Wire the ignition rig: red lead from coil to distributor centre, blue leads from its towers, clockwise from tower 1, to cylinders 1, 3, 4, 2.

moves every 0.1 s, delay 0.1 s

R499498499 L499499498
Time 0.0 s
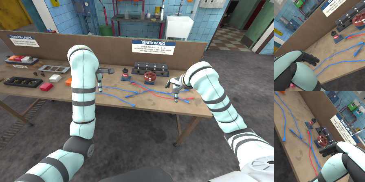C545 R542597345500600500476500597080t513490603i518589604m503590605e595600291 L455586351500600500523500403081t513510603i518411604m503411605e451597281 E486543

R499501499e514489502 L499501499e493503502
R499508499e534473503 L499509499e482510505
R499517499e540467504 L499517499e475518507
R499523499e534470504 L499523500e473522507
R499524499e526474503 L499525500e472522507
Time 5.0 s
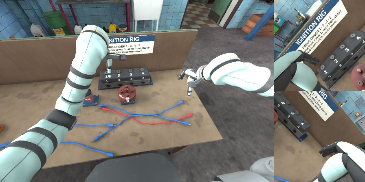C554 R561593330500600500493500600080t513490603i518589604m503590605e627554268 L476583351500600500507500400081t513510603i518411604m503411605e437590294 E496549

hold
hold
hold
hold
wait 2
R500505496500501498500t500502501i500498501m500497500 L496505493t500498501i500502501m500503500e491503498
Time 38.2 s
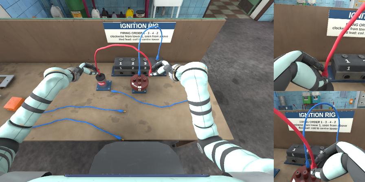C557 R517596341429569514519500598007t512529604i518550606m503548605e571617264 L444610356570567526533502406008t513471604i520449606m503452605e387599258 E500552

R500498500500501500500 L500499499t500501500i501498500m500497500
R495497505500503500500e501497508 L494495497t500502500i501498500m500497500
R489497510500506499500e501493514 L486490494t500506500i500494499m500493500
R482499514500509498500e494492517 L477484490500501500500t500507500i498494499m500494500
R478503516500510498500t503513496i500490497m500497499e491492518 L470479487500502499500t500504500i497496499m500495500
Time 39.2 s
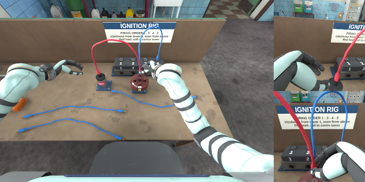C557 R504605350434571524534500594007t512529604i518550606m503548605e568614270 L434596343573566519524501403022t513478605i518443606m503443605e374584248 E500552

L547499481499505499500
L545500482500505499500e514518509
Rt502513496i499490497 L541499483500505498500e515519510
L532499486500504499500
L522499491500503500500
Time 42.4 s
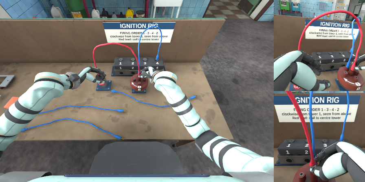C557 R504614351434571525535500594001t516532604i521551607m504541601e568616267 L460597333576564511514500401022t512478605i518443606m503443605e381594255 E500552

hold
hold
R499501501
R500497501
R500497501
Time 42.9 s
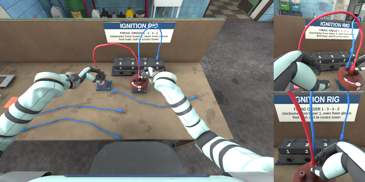C557 R504613350434571524535500594000t515533603i520551607m504540601e568616267 L460597333576564511514500401022t512478605i518443606m503443605e381594254 E500552

hold
hold
R501499500t502519491i497483493 L498500497499499503500
R501500500t501507498i499494498 L494502496499499506500
Rt500499500i500501500m500501500 L491504495498498510500
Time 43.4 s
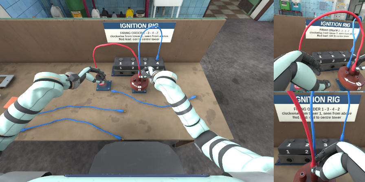C557 R504613350434572524535501594001t513532604i520551607m504539601e568616267 L459597332574567511515500401022t512478605i518443606m503443605e380592254 E500552

R502499500t500499500i500501500m500502500 L489506493498498514500
R508496497t500498500i500502500m500503501e508498500 L487507491497498516500
R515490494500500499500t500498500i500502500m500503501 L486508491497497517500
R524484491499499496500t500495500i500505499m500507501 L487508490497497518500
R530480488499499493500t499493500i499505499m500511502 L486508490497497518500
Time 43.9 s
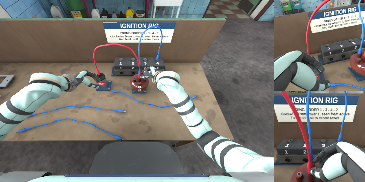C557 R509611348436573524535500594007t514529604i520554607m504543602e573615266 L451603328552585511520500402022t512478605i518443606m503443605e376585256 E500552

R529478488498499488500i498503499m500511503 L486508490497498518500
R525479490497499484500i498500500m499508503 L486508491497498518500
R520482491497499482500i499499500m499505502 L485509491496497518500
R516485490497499482500t500497501i499501500m499505501 L485509491496497518500t500502500i500498500m500498500
R513488488497499482500m500504500e494494513 L486509491497497517500t500503500i500497500
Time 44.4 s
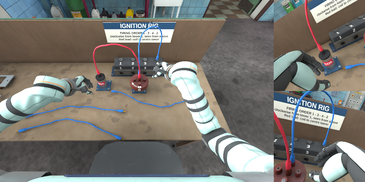C557 R523601343456588519532495595021t513523604i518557606m503556605e574612272 L441608323520598507524502403022t512478605i518443606m503443605e375580260 E500552

R512491485497499482500t500497500e491497509 L486509491497497517500m500498500
R510494481497499482500e485501504 L486508491497497518500
R507498479497499482500t500499500 L486509491497497518500
R506503480497499482500 L486510491497498518500
R506507482497499482500 L486510491497497518500
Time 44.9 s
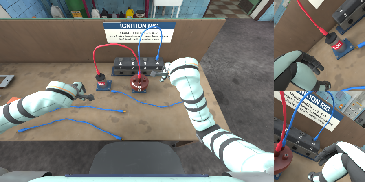C557 R529599333488598514528490596027t513519604i518559606m504559605e566613272 L432614318486599502528506404027t512481605i518441606m503441605e377581264 E500552

R505511484497499482500 L486509491497497518500
R505514486497499482500 L486510491496497517500
R506517487497499482500 L486510491496497517500e508511501
R506519488497499483500 L489510492497498517500e503492515
R506519489497499484500 L491510493498499516500e499455542
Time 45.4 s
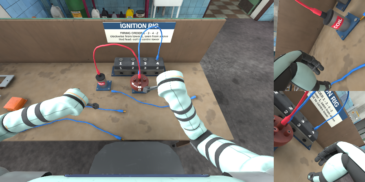C557 R533607326522597508522487597027t513519605i518559606m504559605e565616267 L423621314455589494531509405027t512481605i518440606m503441605e380584268 E500552

R506518490497499484500 L489508493498498514500e504437554
R506518490497499484500 L487505494498497512500e511449544
R506519489498499484500 L490502495498497509500e514467530
R505519488498499484500 L495500496498498505500e510482517
R505518489497499485500
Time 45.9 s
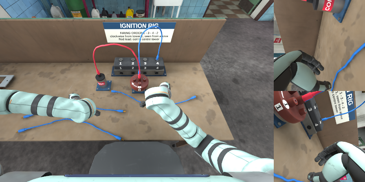C557 R537618320551586505516485598027t513519605i518559606m504559605e568618261 L416625311436576490531514406028t512481605i518440606m503441605e385561287 E500552

R504514491498500488500
R503510494499500491500 L501498499
R502505496499499495500
R502501498
hold
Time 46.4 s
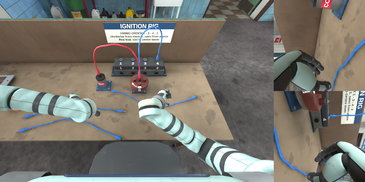C557 R539624317565576503512486598027t513519605i518559606m504559605e569619259 L416625311436576489531513406028t512481605i518440606m503441605e385561288 E500552

hold
hold
B500504500
B499514500
B497526501
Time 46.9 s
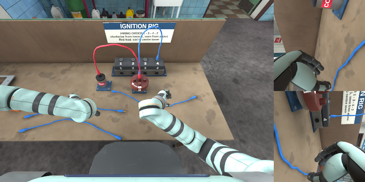C557 R538624317565576503512486598027t513519605i518559606m504559605e567619259 L415624311436576489531513406028t512481605i518440606m503441605e383561288 E500552

B496538501
B496548501
B495555502
B494560502
B494562502
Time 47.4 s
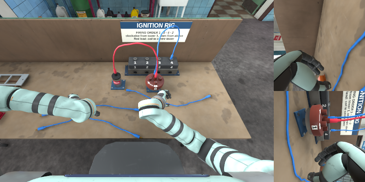C557 R539624317565576503512486598027t513519605i518559606m504559605e569619259 L416625311436576489531513406028t512481605i518440606m503441605e385561288 E500552

B495562502
B495559502
B495553501
B496545501
B497535501
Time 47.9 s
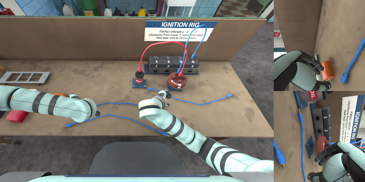C557 R540624317565576503512486598027t513519605i518559606m504559605e571619259 L417625311436576489531513406028t512481605i518440606m503441605e387561288 E500552

B497524501
L505497499 B499511500
hold
hold
hold
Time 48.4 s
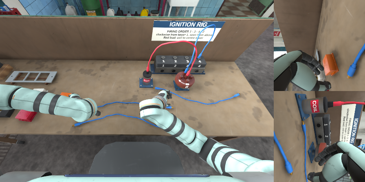C557 R540624317565576503512486598027t513519605i518559606m504559605e569619259 L416625311436576489531513406028t512481605i518440606m503441605e385561288 E500552

hold
hold
L499499499501500500500
hold
hold
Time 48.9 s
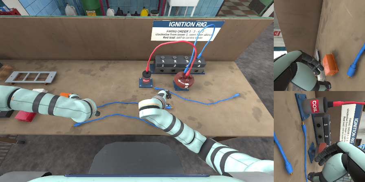C557 R539624317565576503512486598027t513519605i518559606m504559605e569619259 L416625311436576490531514406028t512481605i518440606m503441605e385561288 E500552

hold
R502504499 L503508500e504506503
R503510499500501500500 L505517500500501500500e509510506
R505515499e506500497 L506520501e511510508
R506517499500502500500e506500495 L506518501e511509508
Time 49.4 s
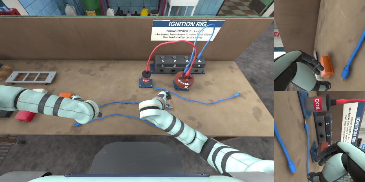C557 R540628317565576502513486598027t513519605i518559606m504559605e571619258 L417631311436576490530514406028t512481605i518440606m503441605e388564290 E500552

R506516499e506500496 L505510500e507505505
R504512499e505499497
R502506499
hold
hold
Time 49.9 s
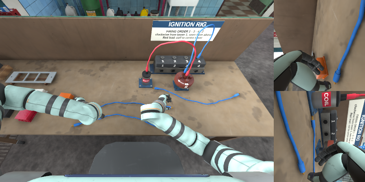C557 R542634317565576501514486598027t513519605i518559606m504559605e573619257 L418634312436576490530514406028t512481605i518440606m503441605e390566292 E500552

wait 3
R500498499
hold
hold
R500499499
hold
R500500499 L500500499
R500505499 L500505499
R500510499e501501497 L501510499
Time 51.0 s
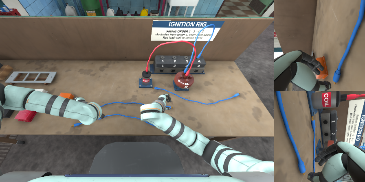C557 R542635317565576501514486598027t513519605i518559606m504559605e573619257 L418635312436576490531514406028t512481605i518440606m503441605e390566291 E500552

R501513499e502501497 L501512499
R501513499500499500500e504500500 L500512499
R500511500 L500511499
R501509500 L501509498
R501505499500500501500 L501504499
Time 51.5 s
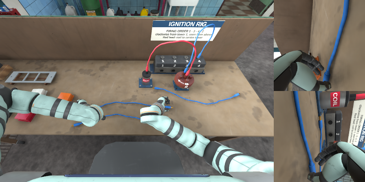C557 R541642317566575502514486598027t512519605i518559606m504559605e574619256 L418642312436576490531514406027t512481605i518440606m503441605e391571290 E500552

hold
Rt503499500 Lt503501500
Rt503502500i500495499m500498500 Lt503496500i500504500m500503500
Rt503504500i500493499m500496500 Lt503494500i500506500m500505500
Rm500496500 L500500499t503495500i500506500m500505500
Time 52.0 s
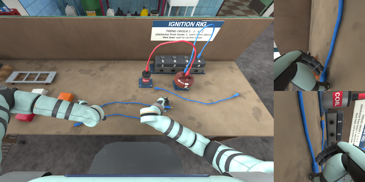C557 R541643317565576501514486598022t510521604i517556605m504557605e574619257 L418643312436576490530514406023t510478604i518443606m503443605e391571291 E500552

Ri500495500m500495500 Lt503495500i500507500m500505500
Rt502504500i500495500m500495500 Lt502495500i500508499m500505500
Li500509499m500505500
Rt502503500i501494499m500495500 Lt502496500i500510499m500506500
Rt502503500i501493499m500495500 Lm500506500
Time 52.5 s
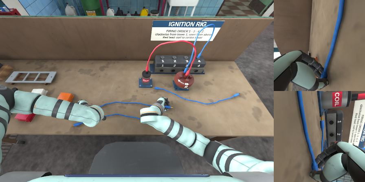C557 R541643317565576502514486598013t511526604i517553606m504551605e574619257 L418642312436576491530514406011t512472605i517447607m503450606e391571291 E500552

Rt501503500m500495500 Lt501501500i501510499m500501500
Rt501504500i500493499m499500500 Lt501496499i501507498m500502499
Rt500499500i500492499m500501500 Lt502489497i500510496m501504498
Ri500491499 Lt502483494i500514494m501506497
Rt501506499i500493498m500497499 Lt502483494i499515494
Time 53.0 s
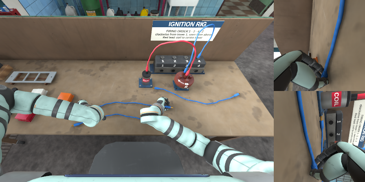C557 R541642317565576502514485598011t512526604i518551607m503549606e574619257 L418642312436576491530515406008t512471604i517449607m504452606e391571291 E500552

Rt502513496i500490496m500494498 Li499516494m500507497
R501501498t502517494i499486493m500493497 L501500497
R499493498500501503500i499486494 L502492498500501497500
R499483499502502506500t502515495i499485494m501493497 L506482499500501494500
R502473500503502510500t502514496i500489496m501495498 L513472501501502490500t502489496i501511496m501505497
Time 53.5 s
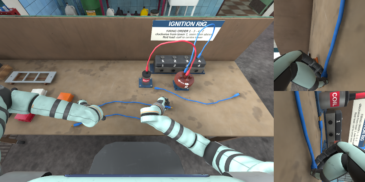C557 R541639317562579502516485598007t512528604i517549606m503547605e573619255 L419639312439579492530513406007t512471604i517450606m503453606e390569290 E500552

R506469502504503513500t502511497i500491497m501496499e505499498 L521469502502502486500t502488496
R514472505506504515500t502513496i500491497 L529472506502502484500t502487496i500511496
R520477508506504516500t502515495i499490496m500495498 L535477509502503483500t502484495i499511496m500505498
R523481508506504516500t502513496i499490497 L538479510503503483500t502483494i498512496m500506498
R524482508507504516500t502512496i499491497m500496498 L538481509503503482500t502482493i499513495
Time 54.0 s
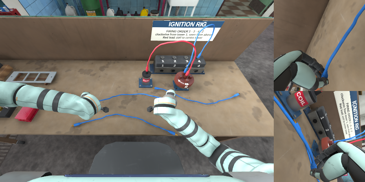C557 R548626321537593508527482594007t512528604i518549606m504546605e580618253 L436626316465594498528508404007t512471604i518451606m504452606e388561292 E500552

R524481508507504516500e526492497 L538481509503503482500t502483494
R523481508506504516500e525491496 L538481509503504482500m500506497
R523482508506504516500e523491494 L538482509502504482500
R524482508506504516500e523490492 L538482509502503483500
R524482508506504517500e522490491 L538482509503503483500
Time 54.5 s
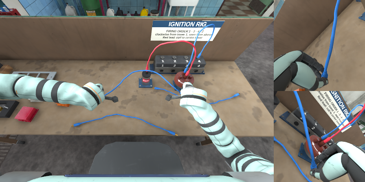C557 R560617326507598517540481590007t512528604i518549606m504546605e594613250 L459617322498600503524503403007t511471604i519451606m503452606e392559295 E500552

R523482508506504517500e521490490 L538482510503503482500
R523483508507504516500e519490489 L536483509503503482500
R525484509507505516500e517491488 L535484509503503482500
R527486512506505516500 L533486508503503482500t504483494m501507497
R528488515506504516500 L531488508503504482500e504509500
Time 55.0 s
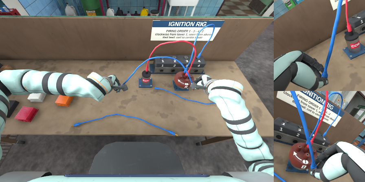C557 R573608332477593529553487584007t512528604i518549606m504546605e604608244 L480608328532595507519501402007t511471604i519451606m503452606e396562298 E500552

R530490518506504516500 L528490508503503481500e502510498
R532492520507504516500t501514495i499490496m500495497 L525493506502503482500
R534494524507504516500t501515495i499489496m500494497 L522495505503503482500
R535495528506505516500t502517494 L522496506503503482500
R531497534506504515500 L526496507502503483500
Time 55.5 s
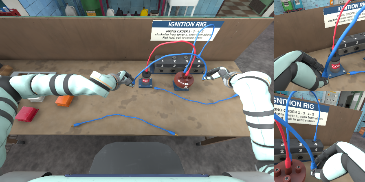C557 R591604346453578542562496578007t512528604i517549606m503546605e607605243 L496603332562578508513500401007t512471604i519451606m504452606e397570296 E500552

R524499540506504513500 L530496508502502485500
R511501546504503508500 L533495509502501490500e524514509
R498502549502501503500 L535494509501501495500e531507514
R488501549 L537493509e535504516
R483498548500501500500 L537492509e538501515
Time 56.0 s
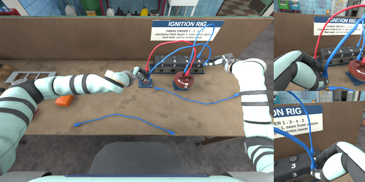C557 R595604371444567548565500576007t512528604i517549606m503547605e602602262 L515600337574567507510499400007t512471604i519451606m504452606e412576301 E500552

R479495545 L536493508e537499513
R478494541 L533493507t504483494i497513495e534497510
R478499533 L524494505e526498507
R480505525 L515495503e517498504
R482510517 L507497501e509499502
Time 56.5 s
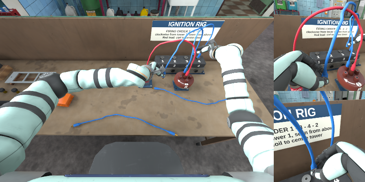C557 R586605392444567548565501576007t512528604i517549606m503547605e592596281 L531598341574567507510499400007t514472605i517451606m504454606e427575306 E500552

R485510510
R491506504500500499500t502514495i500490496
Rt502512496i500492497m501495497 L499498499
hold
R499498499 Lt500482493m500504497
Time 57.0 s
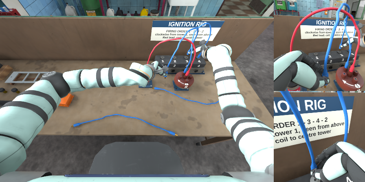C557 R582608395444568548565500576007t511528604i518549606m504547605e590596283 L532598341574567507510500400007t515472605i516451606m504454605e428575306 E500552

hold
hold
L497499499t499483494m500504498
R497497498 L497499499
hold
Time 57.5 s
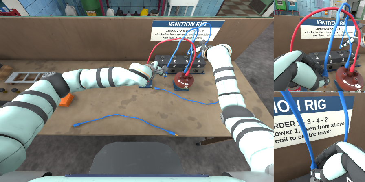C557 R582608395444568548565500576007t511528604i518549606m504547605e589596283 L532598341574567507510500400007t514472605i516451606m504454605e428575306 E500552

Lt499482493
hold
hold
hold
R499498499
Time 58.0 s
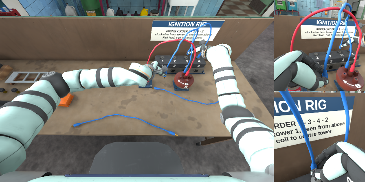C557 R582608395444568548565500576007t511528604i518549606m504547605e589596283 L532598341574567507510500400007t512471604i516451606m504453605e428575306 E500552

hold
R499500499499500499500t503512496i500493498m500494497
R500503500498501499500
R500505500498501499500
R499504499
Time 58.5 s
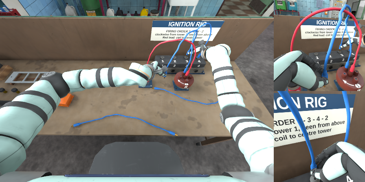C557 R582610395445569547566501575007t512528604i519549606m504547605e589596284 L532598341574567507510500400007t512471604i516451606m504453605e428575306 E500552

R499503498
R499503498
R499502499
Rt502513496i498491497m500494497
hold
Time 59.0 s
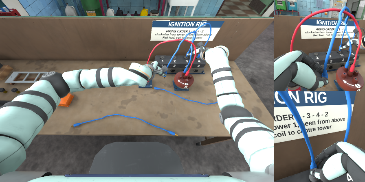C557 R582612395445569547566501575007t513528604i518549606m503546605e589596284 L532598341574567507510500400007t512471604i516451606m504453605e428575306 E500552

Rt503514495i499490496
Rt503517494i499489496m501493497
R498501499t504525489i499484493m501491495
R498503499t504527488i498482492m501490495
R497505499t503527487m500489494
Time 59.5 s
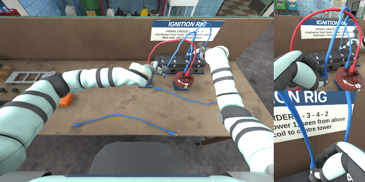C557 R582613396446569547566501575005t513529604i519549606m504546604e589596284 L532598341574567507510500400007t512471604i516451606m504453605e428575306 E500552

R497507499
R497508500m501490495
R497510500i495480491m502493497
R499509501t503522490i495478490m501500501 L499499500
R499511501
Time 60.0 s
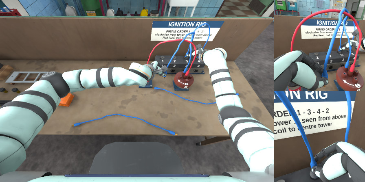C557 R582615396445569547566501575000t514533602i521551607m504537600e588597285 L532598342574567507510500400007t512471604i516451606m504453605e428575307 E500552

R499511501
R499511501
hold
hold
hold
R499511500
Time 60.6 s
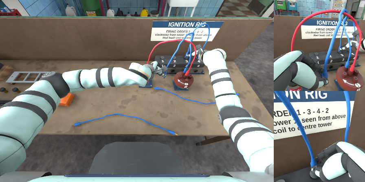C557 R582615397445569548566500575000t515533602i519552607m504538601e588597285 L532598342574567507510500400007t512471604i516451606m504453605e428575308 E500552

R500511499
hold
R499510499
Lm500504498
hold
hold
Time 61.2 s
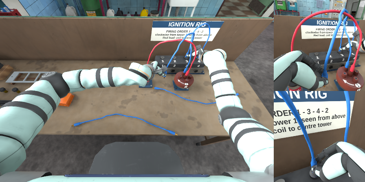C557 R582615396445569548566500575000t515534602i519553607m504538601e589598284 L532598342574567507510500400007t512471604i516451606m504453605e428575307 E500552

hold
R499510498
R499510497
hold
hold
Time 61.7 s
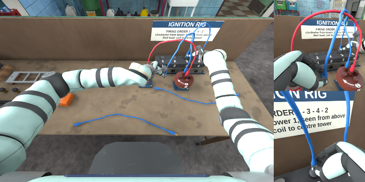C557 R582615395445569548566500575000t515535602i519554607m504538601e589598283 L532598342574567507510500400007t511471604i516451606m504453605e428575307 E500552

hold
R498510497
R497510496
hold
hold
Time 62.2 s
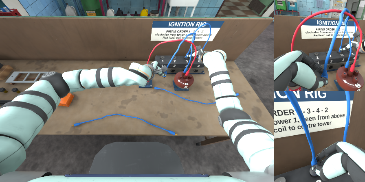C557 R582615395445568548566500575000t514536602i519554607m504538601e589599283 L532598342574567507510500400007t511471604i516451606m504453605e428575307 E500552

hold
hold
R500502500
R501494501t502515494i498480493
R500494501t501505498i499493498
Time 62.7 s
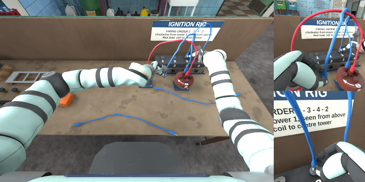C557 R582615394446570547566501575000t513534603i519553607m504538601e588598282 L532598341574567507510500400007t511471604i516451606m504453605e428575306 E500552

Rt501501499i500502500m500501500
Rt501501499i500503500m500502501
Rt501500499i500503500m500503501
Rt501500499i500503500m500504501
Rt501495500i500505500m500510502
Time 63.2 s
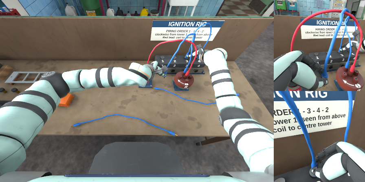C557 R582615394446570547566501575003t513531603i519557607m504539601e588598283 L532598341574567507510500400007t511471604i516451606m504453605e428575306 E500552

Rt501490501i499503499m500516503
R499498499t500489502i499500499m500519504 Lt503482493i501513495m500504499
Rt500494501m499519504
Ri499498499m499513503
R499498499502500501500m499501501
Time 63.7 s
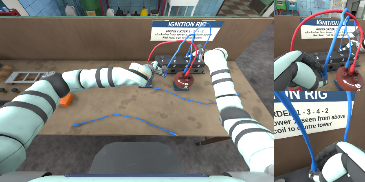C557 R582614394445570547566501575025t513522604i518558606m503561605e588598283 L532598341574567507510500400006t511470604i519451606m504452606e428575306 E500552

R500497499503500503500m500496500
R500497500503499503500t500500501 Lt504483494i498512496m500506498
R500497500504499502500m500497500
R500497500
R499498499501500501500
